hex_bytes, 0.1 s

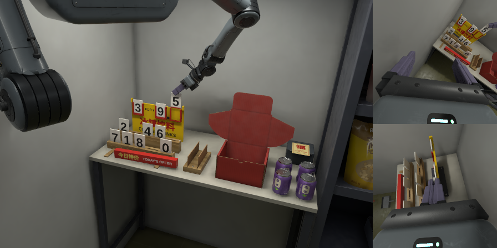R -37 437 1433, -69 67 25, 34 0 94, 4. L -457 293 926, 0 64 77, 99 -13 10, 94. Base. Camera 711, 1 39 92, 100 -4 0

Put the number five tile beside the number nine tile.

7F180380D800800800FFF800800800800800800000800800800
